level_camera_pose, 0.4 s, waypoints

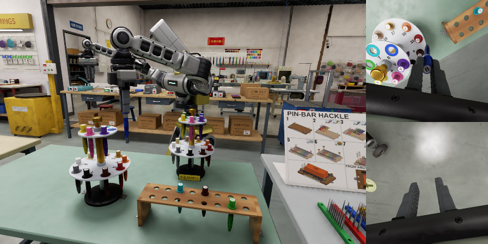R -636 58 1374, 0 100 0, -99 0 -12, 29. L -185 124 620, 0 100 0, 55 0 -84, 13. Base. Camera 477, 1 26 97, 100 -2 0
R341514594500600500401500488029 L454531405500600500555500416013 B500500500

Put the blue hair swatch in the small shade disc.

L437524419500600500555500416012
